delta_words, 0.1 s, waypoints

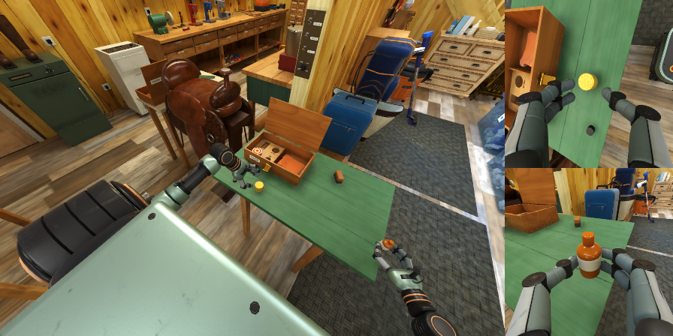R 503 666 180, 10 26 96, 99 0 -11, 26, tips 0 -21 144, 12 22 146, -12 22 146. L 10 632 462, 49 86 15, -39 37 -84, 39, tips 0 28 145, 12 -28 146, -12 -28 146. Base. Camera 758, 1 76 64, 100 -1 0

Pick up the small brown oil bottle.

R down 1 away 1 tipaway 0 close 14t500523489i500482494m500479493 L left 73 down 34 away 65 tipnear 11 ccw 14 tipleft 21 open 5t500503501i500498500m500498500 B500501500
